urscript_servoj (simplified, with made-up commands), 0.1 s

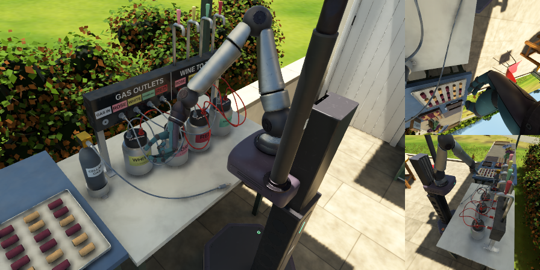R joints 16 35 62 123 29 19 142, 330 370 336, 32 89 -31, -65 -3 -76, 20, tips 15 29 124, 23 64 126, 7 65 126, -10 40 66, -22 39 60. Torso joints 770. Base. Camera -287 766 993, 53 -57 -62, -70 -71 5
servoj([0.2747, 0.6173, 1.0875, 2.1504, 0.5073, 0.3351, 2.4847])
rq_move(201)
set_thumb([0.015, 0.029, 0.124])
set_index([0.023, 0.064, 0.126])
set_middle([0.007, 0.065, 0.126])
set_ring([-0.010, 0.040, 0.066])
set_little([-0.022, 0.039, 0.060])
set_torso([0.770])
set_base([0.000, 0.000, 0.0000])

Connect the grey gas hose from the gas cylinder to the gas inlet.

servoj([0.3097, 0.6560, 1.1560, 2.2953, 0.6295, 0.0573, 2.5206])
rq_move(202)
set_thumb([0.015, 0.030, 0.125])
set_little([-0.021, 0.039, 0.060])
